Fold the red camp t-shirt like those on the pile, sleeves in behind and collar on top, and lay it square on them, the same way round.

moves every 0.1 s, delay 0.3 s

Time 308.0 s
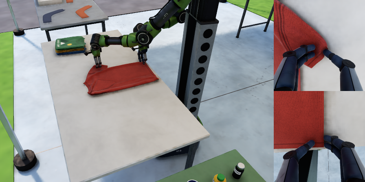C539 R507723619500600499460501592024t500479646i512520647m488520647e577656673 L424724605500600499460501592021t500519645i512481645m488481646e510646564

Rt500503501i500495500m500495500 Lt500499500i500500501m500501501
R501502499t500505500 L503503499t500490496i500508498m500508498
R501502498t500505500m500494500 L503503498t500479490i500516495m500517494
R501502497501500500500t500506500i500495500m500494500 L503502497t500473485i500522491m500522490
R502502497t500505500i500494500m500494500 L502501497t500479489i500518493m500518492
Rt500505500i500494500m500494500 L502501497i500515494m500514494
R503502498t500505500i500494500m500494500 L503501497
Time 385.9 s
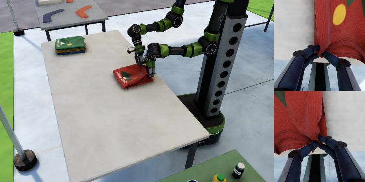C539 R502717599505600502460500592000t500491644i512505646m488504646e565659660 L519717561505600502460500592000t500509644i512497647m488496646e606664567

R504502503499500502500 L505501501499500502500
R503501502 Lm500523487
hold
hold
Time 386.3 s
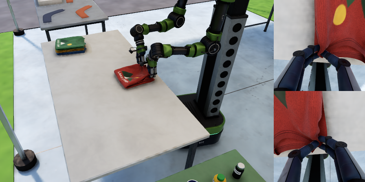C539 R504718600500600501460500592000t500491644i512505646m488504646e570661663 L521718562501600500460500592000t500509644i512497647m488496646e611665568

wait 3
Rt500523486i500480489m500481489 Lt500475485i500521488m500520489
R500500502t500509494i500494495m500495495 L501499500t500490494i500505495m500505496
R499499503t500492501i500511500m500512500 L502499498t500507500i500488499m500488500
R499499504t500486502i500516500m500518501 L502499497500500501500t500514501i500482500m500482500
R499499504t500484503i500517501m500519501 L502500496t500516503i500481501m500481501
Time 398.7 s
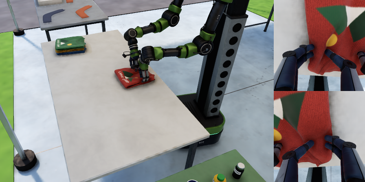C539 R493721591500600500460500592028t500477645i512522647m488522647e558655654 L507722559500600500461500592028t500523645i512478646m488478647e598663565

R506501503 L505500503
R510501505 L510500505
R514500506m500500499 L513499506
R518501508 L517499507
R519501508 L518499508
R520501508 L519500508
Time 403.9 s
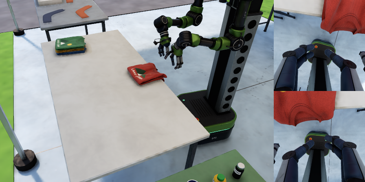C539 R546706609500600500456500590028t500477645i512522646m488522646e605663677 L562706576500600500456500590028t500523645i512478647m488478647e651665582

hold
hold
R501499502500499502500t500494500i500506500m500506500 L502499501499501501500t500506500i500494500m500494500
R500500503499498503500t500485500i500514500m500514500 L501499500498503503500t500514500i500486500m500486500
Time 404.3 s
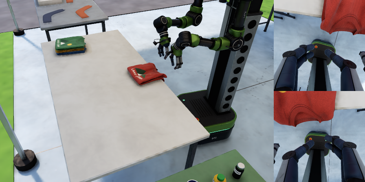C539 R545707609500600500456500590028t500477645i512522646m488522646e605663677 L561706576500600500456500590028t500523645i512478647m488478647e651665582

R500500505498496505500t500477500i500522500m500522500 L501500500497505505500t500522500i500478500m500478500
R501500507498494507500t500473500i500526500m500527500 L502500500496507507500t500526500i500473500m500474500
R501500509497492510500t500476500i500525500m500525500 L504501500495509508500t500525500i500475500m500475500
R502500510497491512500 L505501500493511510500
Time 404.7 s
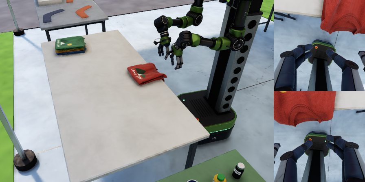C539 R545707610498600499455500589044t500469646i512530647m488530647e606663677 L561706576498600498458501591043t500531646i512470647m488470647e652665582

R501501511496490514500 L504501500493513512500
R501502512496489514500 L504502500492513513500
R501503512496489514500 L504502499492513513500
R501503511496489515500 L504503499492513513500
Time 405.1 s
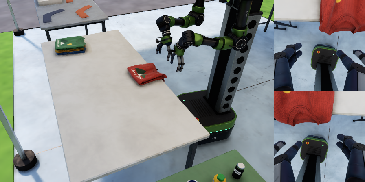C539 R545707613486599495447497584097t500442646i512556647m488556647e610664681 L562707576487599492469503595097t500558646i512444647m488444647e656664583

R501504510496489515500 L504503500492514513500
R501503509496488515500 L504504500492514513500
R501504508497488514500 L503504500491514512500
R501504507497488515500 L503504500491514512500
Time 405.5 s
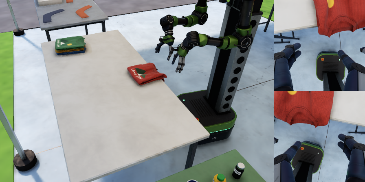C539 R544708617468594485435490576100t500441646i512558647m488558647e620665688 L563708575468594486486510599100t500559646i512442647m488442647e667663586

R501504506498488515500 L503504500490514512500
R502505505498487515500 L503504500490514512500
R502505504499487515500 L503505500489514511500
R501505503500487516500 L502506500489515510500
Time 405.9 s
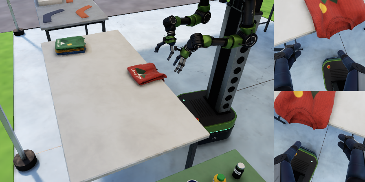C539 R544709619455586476427480566100t500441646i512558647m488558647e627664693 L563709575452586483501520598100t500559646i512442647m488442647e674661588

R501506503501486516500 L502506501488515510500
R501507502502486517500 L502507501487515510500
R501508502502486516500 L502508501486514510500
R501508502503486516500 L501508501486514509500
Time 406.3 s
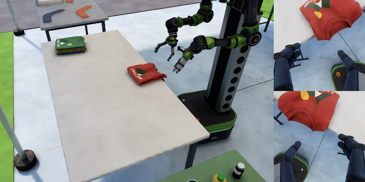C539 R544711620445577468423468555100t500441646i512558647m488558647e631664696 L563711575439577482513532594100t500559646i512442647m488442647e678660589

R501509502504486516500 L501509501486514509500
R501509502504486517500 L501509500486514509500
R501510502504487517500 L501510500485513508500
R501510502505487517500 L501510501485513508500
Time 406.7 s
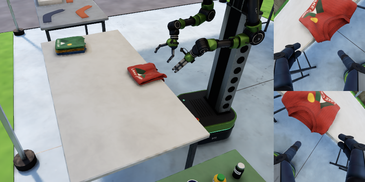C539 R544713620437567460423451540100t500441646i512558647m488558647e635663699 L563713575428567482524549583100t500559646i512442647m488442647e683658589

R501510501505488516500 L501510501485512508500
R501510501505488516500 L501509501485512508500
R501509501505489516500 L501509501485511507500
R501509501505489515500 L501509501485510507500
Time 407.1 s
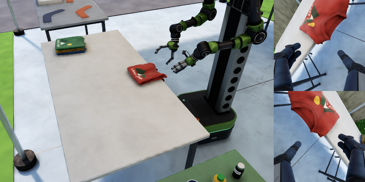C539 R544717620432555452429434524100t500441646i512558647m488558647e638662701 L563717575418555484531566568100t500559646i512442647m488442647e686657589

R501509501505490515500 L501509501486509507500
R500509501505491514500 L500509501487508507500
R499508500504492514500 L499508500487507507500
R498508499504493514500 L498508500487507506500
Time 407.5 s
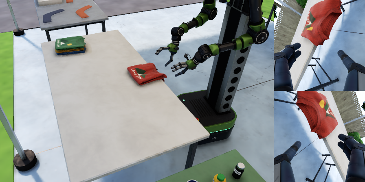C539 R544720621429545445441420511100t500441646i512558647m488558647e640661703 L563720575412545486533580550100t500559646i512442647m488442647e688656588

R498508498504494514500 L497508500488507506500
R498508497504494513500 L496508500488506506500
R497508497504495512500 L495508500488506506500
R496508497504495512500 L494507500489505506500
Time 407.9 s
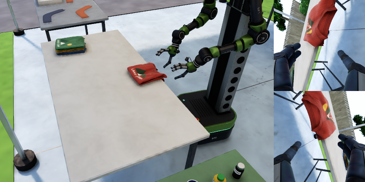C539 R543723620428535440455411501100t500441646i512558647m488558647e640661704 L563723576407535488530589533100t500559646i512442647m488442647e689655587

R496507497503495512500 L494507500490505506500
R496506497503495511500 L495507500490504505500
R497505497502496509500 L496506500491504505500
R497505497502497508500 L496505500492504504500
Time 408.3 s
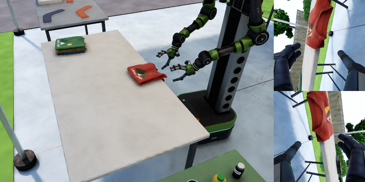C539 R542725619427527437470405494100t500441646i512558647m488558647e639661704 L560725576404527490525595518100t500559646i512442647m488442647e687656585

R498505498502497507500 L497504500494503503500
R498504498502497506500 L497503500495503503500
R498502499502498505500 L498502500496502502500
R499501499501499503500 L499502499497501501500
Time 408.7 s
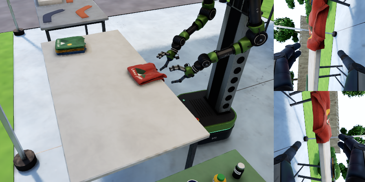C539 R540728618428520434483402490100t500441646i512558647m488558647e637662703 L559728576402520493519598506100t500559646i512442647m488442647e685657584

R500501499 L500501500498501501500
L500500500
hold
hold
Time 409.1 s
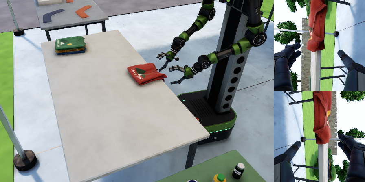C539 R540728617428517433487402488100t500441646i512558647m488558647e636662702 L558728575402517494517598501100t500559646i512442647m488442647e684658584

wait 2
R497499499 L497500500
R493499497 L492499499
R488498493 L485498498
R483497490 L480498498
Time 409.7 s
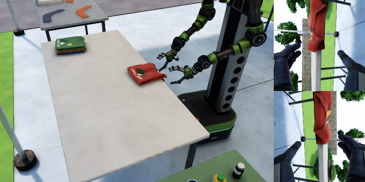C539 R540728617428517433487402488100t500441646i512558647m488558647e636662702 L558728575402517495517599501100t500559646i512442647m488442647e684658584

R481497488 L477498498500499499500
R480497488 L476497497
R480497489500500501500 L476496497
R480496489 L476496497
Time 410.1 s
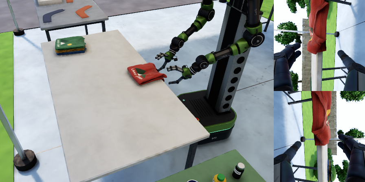C539 R536728615428517433487401488100t500441646i512558647m488558647e634663700 L553728575402517495517599501100t500559646i512442647m488442647e680659584

R480496488 L477497498
R481496488 L477497498
R482495490 L479495498
R485495492 L483494497
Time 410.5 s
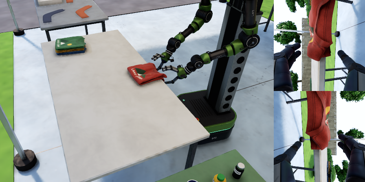C539 R528727610428516432488401488100t500441646i512558647m488558647e627664694 L543727574402518494518598501100t500559646i512442647m488442647e672662583

R489493494 L488493497
R492492496 L492493497
R495492498 L495493498
R498494499 L497494499
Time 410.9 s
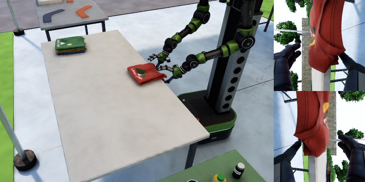C539 R522725606428517432488401488100t500441646i512558647m488558647e622665690 L536725573402518494518598501100t500559646i512442647m488442647e666663583

hold
R500498500
hold
Lt500499500
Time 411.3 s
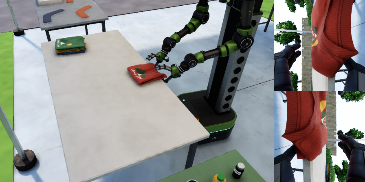C539 R520723605428517432488401488100t500441646i512558647m488558647e622665690 L534724572402518494518598501100t500559646i512442647m488442647e665663583

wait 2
R502499501 L502498501
R503499501
R505498502500499499500 L504497502500500501500
R507498503 L506496503
R508497504 L509496504t500498500
